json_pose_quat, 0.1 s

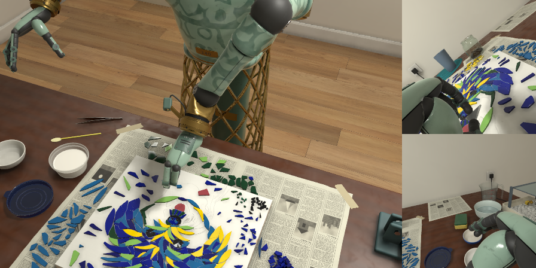R 406 -277 233, 48 57 -66, 74 -67 -3, 81, tips 13 -10 103, 18 89 104, 3 90 105. L 470 61 55, 25 -13 -96, -96 -14 -23, 4, tips 15 -26 91, 16 -49 92, 6 -37 55. Camera 954 335 725, -67 -28 -69, -39 92 0
{"right": {"position": [0.406, -0.277, 0.233], "rotation": [0.180, -0.836, -0.365, -0.368], "gripper": 0.081, "thumb": [0.013, -0.010, 0.103], "index": [0.018, 0.089, 0.104], "middle": [0.003, 0.090, 0.105]}, "left": {"position": [0.470, 0.061, 0.055], "rotation": [0.035, -0.741, 0.657, -0.136], "gripper": 0.004, "thumb": [0.015, -0.026, 0.091], "index": [0.016, -0.049, 0.092], "middle": [0.006, -0.037, 0.055]}}

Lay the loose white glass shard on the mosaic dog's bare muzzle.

{"left": {"position": [0.480, 0.080, 0.054], "rotation": [0.021, -0.789, 0.604, -0.111], "gripper": 0.000, "thumb": [0.015, -0.031, 0.089], "index": [0.016, -0.045, 0.090]}}
